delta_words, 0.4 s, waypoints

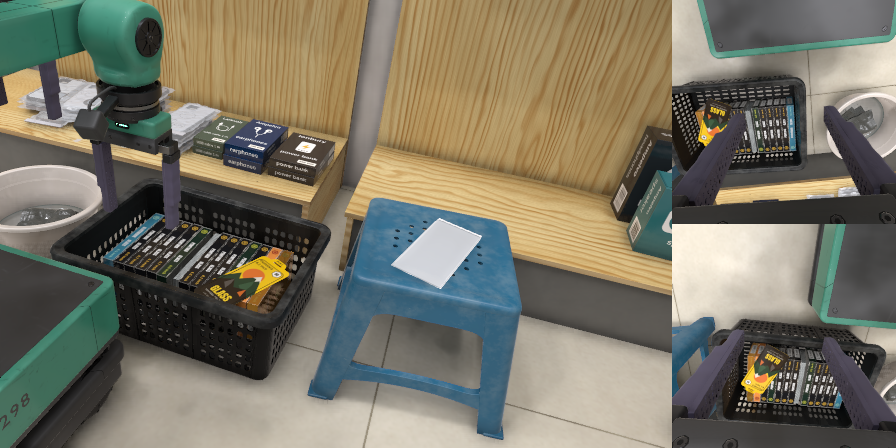R -209 395 589, 0 100 0, -96 0 28, 80. L -404 322 723, 0 100 0, -96 0 28, 80. Camera 796, 7 55 84, 99 -12 0

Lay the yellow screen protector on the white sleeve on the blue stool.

R left 2 away 10 tipaway 2 L left 8 up 3 away 3
